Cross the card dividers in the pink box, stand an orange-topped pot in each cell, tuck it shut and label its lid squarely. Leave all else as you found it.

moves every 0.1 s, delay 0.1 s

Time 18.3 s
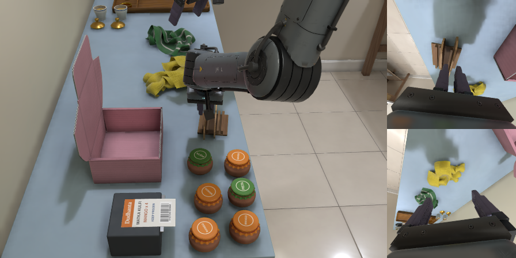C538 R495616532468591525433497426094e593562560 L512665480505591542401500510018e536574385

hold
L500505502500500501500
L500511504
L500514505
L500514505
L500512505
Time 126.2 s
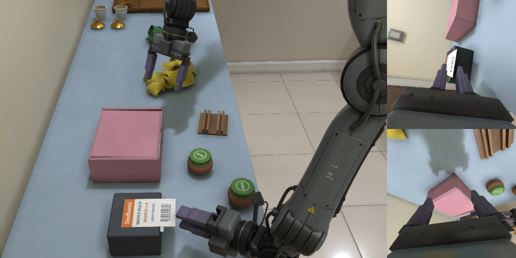C538 R480647488476591466588506453090e526547573 L495664384413517547520598501025e568568371

L488503506
L493501503
L498500501
hold
L500500500500500500475
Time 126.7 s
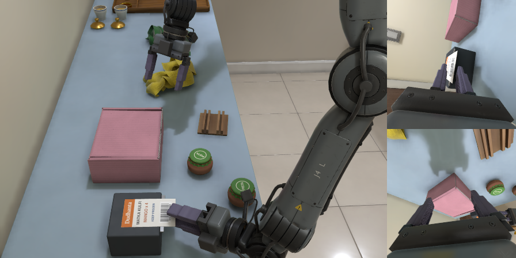C538 R480647488476591466588505453090e525547573 L491665386413517547520598500025e564570373

L500500501
hold
hold
hold
hold
L500502500
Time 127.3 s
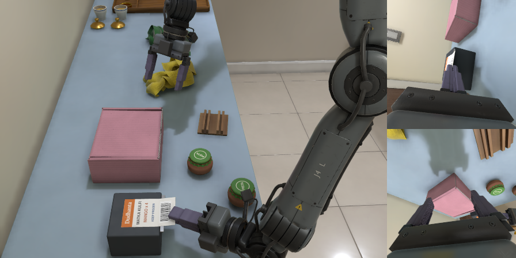C538 R480647488476591466588505453090e525547573 L491664386413517547519598501000e565570373

hold
hold
R494497494500500501460 L501495499
R486494487499500503460e490499491 L502488498
R478491478499500504460 L505481497
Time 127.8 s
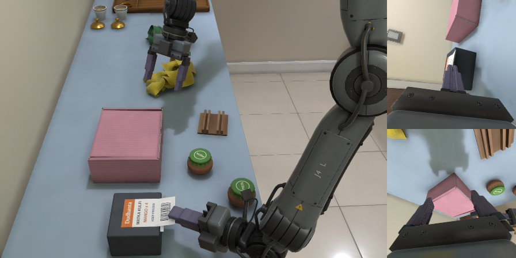C538 R479647487475591466588506453090e525547572 L491663387413516547519598501000e566569372

R472489472499500505500 L508477497
R466487466499500506460 L505470503
R462486463498500506460 L501467513
R461485463498500506460 L493479528e522493504
R463485464499500507460 L485492541e505504512
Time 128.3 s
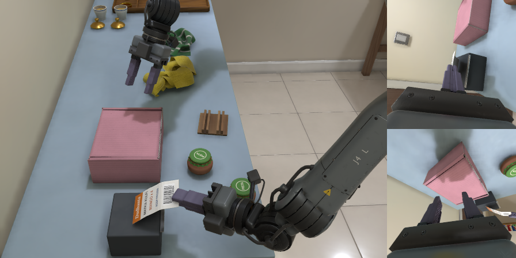C538 R463641471467587463587513453050e516548559 L493649388413518547520598500000e585561368

R464485467499500507460 L480497548e498510518
R469488470499500506500 L480499548e496511521
R478492478499500504500 L481500547e494512521
R486494486499500502500 L481500547e492511522
R493497494 L481499548e491511523
